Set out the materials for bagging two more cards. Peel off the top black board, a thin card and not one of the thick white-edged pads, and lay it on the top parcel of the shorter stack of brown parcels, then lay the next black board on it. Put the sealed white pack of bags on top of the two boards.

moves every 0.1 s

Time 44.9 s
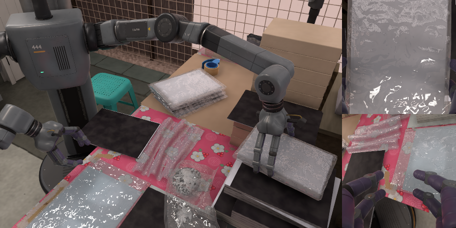C538 R408697433562577515480535408059t522460676i522539676m478539675r478461676e288701468 L584674411522596485442500418151t522603665i522393663m478389661r478605664e497601500

hold
Lt500478508i500542514m500532515
L498494500
L498493500
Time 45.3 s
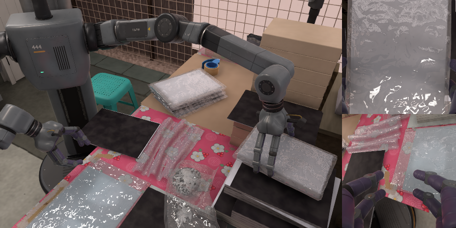C538 R408697433562577515480535408059t522460676i522539676m478539675r478461676e288700468 L584673411522596485443500418151t522603665i522393664m478389661r478605664e497601500

hold
hold
L499495500499500498500m500531514
hold
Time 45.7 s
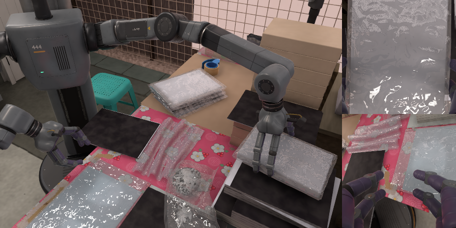C538 R408697433562577515480535408059t522460676i522539676m478539675r478461676e288700468 L583673411522596485443500418151t522603665i522393664m478389661r478605664e497600500

L500496502499500499500
L502495511
L504494522499499499500
L506492536499498499500t501477508i500543514m500530514
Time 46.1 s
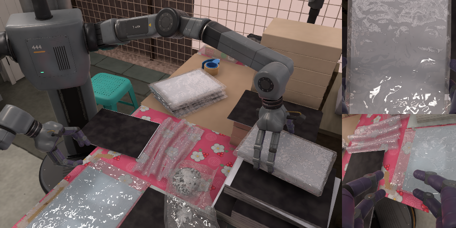C538 R408697433562577515480535408059t522460676i522539676m478539675r478461676e288700468 L584672414523596485443501418151t522603665i522393664m478389661r478605664e498597505

L508491547499498499500
L509490552499498499500
L509491552500498500500
L509491551500498500500
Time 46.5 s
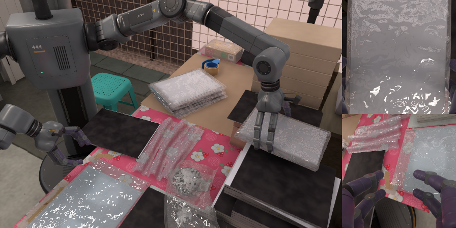C538 R408697433562577515480535408059t522460676i522539676m478539675r478461676e288701468 L589670437523596485445500416151t522602665i522393663m478389661r478605664e501588524

L509491551500497499500m500529514
L509491551500497499500
L509491552
L509491551500498500500
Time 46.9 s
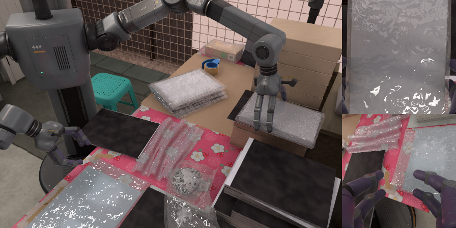C538 R408697433562577515480535408059t522460676i522539676m478539675r478461676e288701468 L593669460524596485448500415151t522602665i522393663m478389661r478605664e502586543

L509492548500497500500e496494528
L507500537e498497518
L505509524
L503516513501499498500m500528514
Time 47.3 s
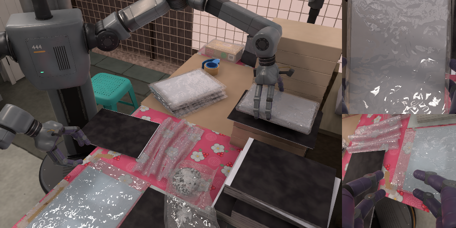C538 R408697433562577515480535408059t522460676i522539676m478539675r478461676e288701468 L596671476523596485450499413151t522602665i522393663m478389661r478605664e501586553

L502517507
L500513503
L499508501
L499501500
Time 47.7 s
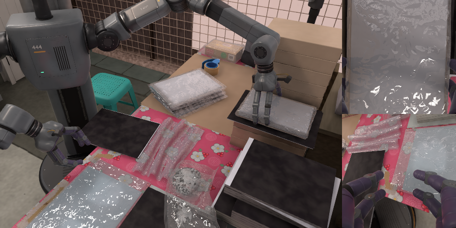C538 R408697433562577515480535408059t522460676i522539676m478539675r478461676e288701468 L597679478524596487451500413151t522602665i522393663m478388661r478605664e502589554

hold
Li500544515m500527513
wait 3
L498497500
L498498500499500501500
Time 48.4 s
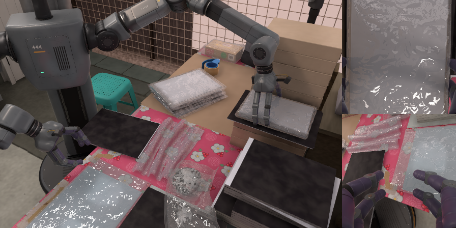C538 R408697433562577515480535408059t522460676i522539676m478539675r478461676e288701468 L597680478525596487451500413151t522602665i522393663m478388661r478604664e502588554

hold
L499497500500500500500
Lt500477508i500545515m500526513
L499497500
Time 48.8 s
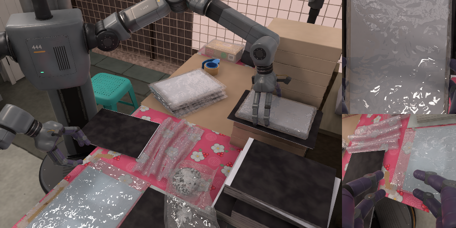C538 R408697433562577515480535408059t522460676i522539676m478539675r478461676e288701468 L597680478524596487451501413151t522602665i522393663m478388661r478604664e502589553

hold
L499499500
L499502500t500487505i500525511m500514508r500480509
Lt500499500i500502501m500501501r500498501
Lt500501499i500498500m500499500r500501500
